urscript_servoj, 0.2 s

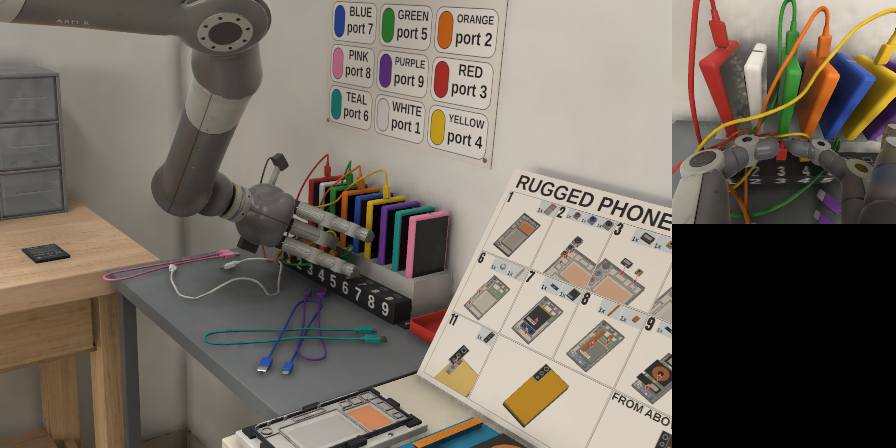R joints 39 88 46 99 35 -83 60, 771 -105 70, 81 -39 -44, -40 -91 6, 11, tips 0 -18 157, 30 125 157, 0 16 160, -30 124 157. Torso joints 917. Base. Camera -263 -810 473, 80 53 -29, 56 -83 4
servoj([0.6879, 1.5398, 0.7960, 1.7252, 0.6093, -1.4497, 1.0489])
rq_move(237)
set_thumb([0.000, -0.018, 0.157])
set_index([0.030, 0.125, 0.157])
set_middle([0.000, 0.016, 0.160])
set_ring([-0.030, 0.124, 0.157])
set_torso([0.917])
set_base([0.000, 0.000, 0.0000])

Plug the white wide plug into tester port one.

servoj([0.6825, 1.5410, 0.7958, 1.7057, 0.6089, -1.4355, 1.0432])
rq_move(249)
set_thumb([0.000, -0.015, 0.156])
set_index([0.030, 0.122, 0.160])
set_middle([0.000, 0.009, 0.157])
set_ring([-0.030, 0.122, 0.159])
set_base([0.000, 0.000, -0.0001])
